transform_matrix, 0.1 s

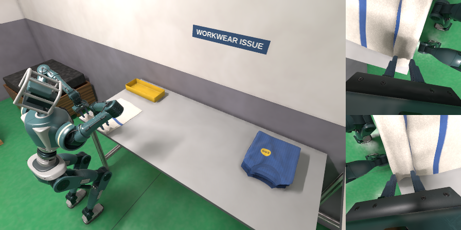R 319 -129 856, 13 -1 -99, 99 -1 13, 38. L 317 112 856, 14 -1 -99, -99 0 -14, 32. Base. Camera -273 -1182 1923, 62 43 -66, 58 -82 0
right matrix: 0.017 0.992 0.128 0.319 1.000 -0.015 -0.014 -0.129 -0.012 0.128 -0.992 0.856; gripper: 0.038
left matrix: 0.003 -0.990 0.141 0.317 -1.000 -0.004 -0.007 0.112 0.008 -0.141 -0.990 0.856; gripper: 0.032
base: 0.000 0.000 0.000

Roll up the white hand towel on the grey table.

right matrix: 0.017 0.992 0.127 0.307 1.000 -0.016 -0.012 -0.127 -0.010 0.127 -0.992 0.846; gripper: 0.037
left matrix: 0.002 -0.990 0.140 0.307 -1.000 -0.003 -0.007 0.109 0.008 -0.140 -0.990 0.845; gripper: 0.030
